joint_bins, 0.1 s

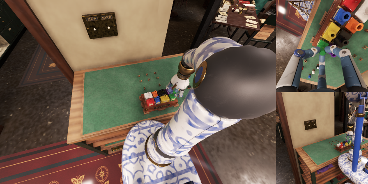R joints 5 -4 -29 130 -2 52 -32, 307 -173 129, 1 -1 -100, 100 0 1, 14, tips 0 -13 146, 14 8 145, -13 8 145. Torso joints 524. Base. Head -15 55. Camera 10 132 661, 55 -15 -82, -26 -97 0

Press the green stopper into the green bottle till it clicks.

128 129 128 129 128 127 128 0 128 117 135 140 136 138 116 136 139 128 128 128 128 128 128
